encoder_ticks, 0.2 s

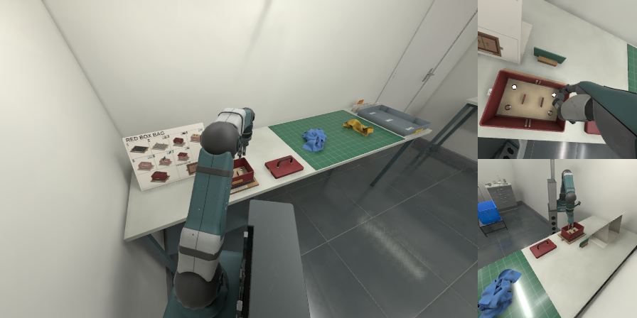R joints 96 37 74 68 -6, 15 -543 163, 0 60 -80, 0 -80 -60, 0, tips 33 78 95, 29 111 121, 5 41 64. Torso joints 563. Base. Head -83 41. Camera -50 90 723, 9 -75 -66, -99 -12 0
3140,2473,2893,2823,1982,0,33,78,95,29,111,121,5,41,64,563,0,0,2048,1104,2517

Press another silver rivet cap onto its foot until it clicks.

3119,2458,2897,2839,1901,0,33,77,95,29,110,122,5,41,64,563,0,0,2048,1104,2517
